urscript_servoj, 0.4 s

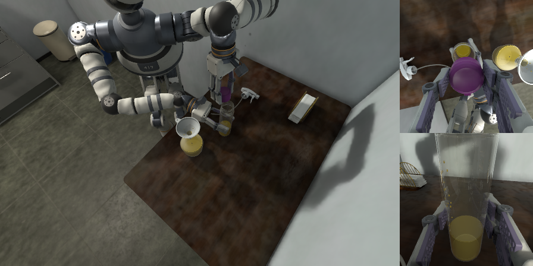R joints 85 -11 83 85 -15 42 84, 404 318 77, 55 82 -17, 83 -56 1, 50. L joints -20 121 -111 107 113 101 78, 381 297 248, 13 4 -99, 54 -84 4, 50. Torso joints 390. Camera 778 205 737, -46 0 -89, 10 99 -6
servoj([1.4762, -0.1872, 1.4545, 1.4843, -0.2542, 0.7364, 1.4667]) # right
rq_move(148) # right
servoj([-0.3444, 2.1041, -1.9379, 1.8603, 1.9676, 1.7631, 1.3535]) # left
rq_move(148) # left
set_torso([0.390])

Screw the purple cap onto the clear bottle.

servoj([1.4766, -0.1861, 1.4542, 1.4854, -0.2543, 0.7360, 1.4665]) # right
rq_move(168) # right
servoj([-0.3255, 2.1224, -1.9717, 1.8583, 1.9758, 1.7312, 1.7566]) # left
rq_move(169) # left
